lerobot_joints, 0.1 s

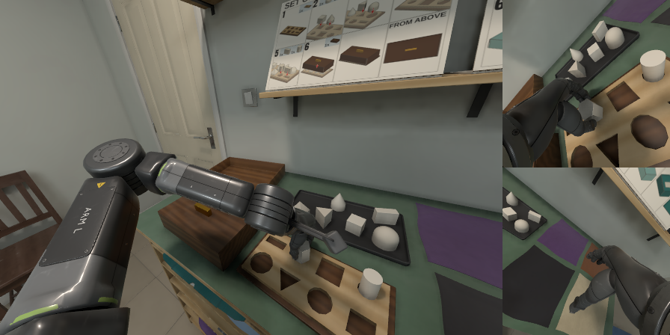R joints 140 65 -82 105 -86 101 -140, 440 -320 284, 0 0 -100, 100 0 0, 96, tips 15 -12 123, 21 106 124, 4 106 125, -13 107 122, -28 104 102. L joints 133 47 -114 130 68 -68 82, 461 145 50, 3 2 -100, -99 11 -3, 40, tips 14 -18 124, 23 -73 125, 6 -73 126, -10 -43 56, -22 -42 50. Torso joints 176. Base. Head 34 17. Camera 162 52 429, 72 54 -43, 56 -82 -10
{"right_j1.pos": 140.3, "right_j2.pos": 64.8, "right_j3.pos": -81.7, "right_j4.pos": 104.6, "right_j5.pos": -85.7, "right_j6.pos": 100.5, "right_j7.pos": -139.7, "right_grip.pos": 100, "right_thumb_x.pos": 14.9, "right_thumb_y.pos": -12.0, "right_thumb_z.pos": 123.1, "right_index_x.pos": 21.1, "right_index_y.pos": 105.6, "right_index_z.pos": 124.2, "right_middle_x.pos": 3.9, "right_middle_y.pos": 106.3, "right_middle_z.pos": 125.3, "right_ring_x.pos": -12.5, "right_ring_y.pos": 106.7, "right_ring_z.pos": 121.6, "right_little_x.pos": -28.2, "right_little_y.pos": 104.3, "right_little_z.pos": 102.2, "left_j1.pos": 132.5, "left_j2.pos": 47.1, "left_j3.pos": -114.4, "left_j4.pos": 130.0, "left_j5.pos": 67.6, "left_j6.pos": -68.4, "left_j7.pos": 81.7, "left_grip.pos": 41, "left_thumb_x.pos": 13.7, "left_thumb_y.pos": -18.3, "left_thumb_z.pos": 124.3, "left_index_x.pos": 23.4, "left_index_y.pos": -72.9, "left_index_z.pos": 125.3, "left_middle_x.pos": 6.4, "left_middle_y.pos": -72.7, "left_middle_z.pos": 126.0, "left_ring_x.pos": -9.9, "left_ring_y.pos": -43.0, "left_ring_z.pos": 55.5, "left_little_x.pos": -22.0, "left_little_y.pos": -42.0, "left_little_z.pos": 50.5, "t1.pos": 175.9, "forward.pos": 0.0, "left.pos": 0.0, "turn_left.pos": 0.0, "pan.pos": 34.5, "tilt.pos": 17.2}

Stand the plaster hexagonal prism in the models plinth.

{"right_j1.pos": 140.3, "right_j2.pos": 64.8, "right_j3.pos": -81.8, "right_j4.pos": 104.6, "right_j5.pos": -85.7, "right_j6.pos": 100.5, "right_j7.pos": -139.7, "right_grip.pos": 100, "right_thumb_x.pos": 14.9, "right_thumb_y.pos": -12.0, "right_thumb_z.pos": 123.1, "right_index_x.pos": 21.1, "right_index_y.pos": 105.6, "right_index_z.pos": 124.3, "right_middle_x.pos": 3.9, "right_middle_y.pos": 106.3, "right_middle_z.pos": 125.3, "right_ring_x.pos": -12.6, "right_ring_y.pos": 106.7, "right_ring_z.pos": 121.6, "right_little_x.pos": -28.2, "right_little_y.pos": 104.3, "right_little_z.pos": 102.2, "left_j1.pos": 132.5, "left_j2.pos": 47.1, "left_j3.pos": -114.4, "left_j4.pos": 130.0, "left_j5.pos": 67.5, "left_j6.pos": -68.4, "left_j7.pos": 81.7, "left_grip.pos": 54, "left_thumb_x.pos": 14.2, "left_thumb_y.pos": -11.3, "left_thumb_z.pos": 124.3, "left_index_x.pos": 23.4, "left_index_y.pos": -80.4, "left_index_z.pos": 125.3, "left_middle_x.pos": 6.4, "left_middle_y.pos": -81.7, "left_middle_z.pos": 125.5, "left_ring_x.pos": -9.9, "left_ring_y.pos": -41.5, "left_ring_z.pos": 58.5, "left_little_x.pos": -22.0, "left_little_y.pos": -41.0, "left_little_z.pos": 52.5, "t1.pos": 175.9, "forward.pos": 0.0, "left.pos": 0.1, "turn_left.pos": 0.0, "pan.pos": 34.5, "tilt.pos": 17.2}
